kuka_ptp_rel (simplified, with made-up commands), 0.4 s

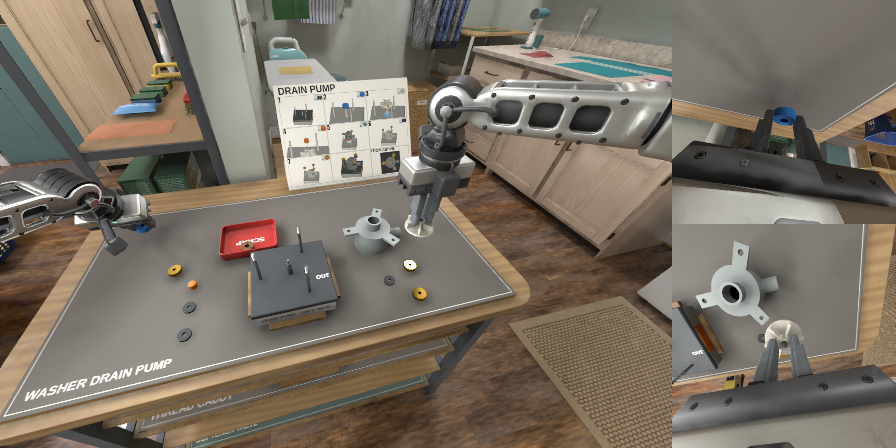R joints 102 50 -104 97 -83 84 -139, 469 -247 142, 0 0 -100, 7 -100 0, 17. L joints 82 46 -99 65 -110 45 37, 653 359 55, 56 6 -82, -11 99 0, 29. Torso joints 367. Base. Camera 122 -15 467, 73 -13 -67, -18 -98 0

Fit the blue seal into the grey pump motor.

R: GRIP(12.0)
L: PTP_REL {A1 1.51, A2 1.95, A3 -2.97, A4 20.27, A5 -13.91, A6 7.12, A7 22.49}
L: GRIP(22.8)
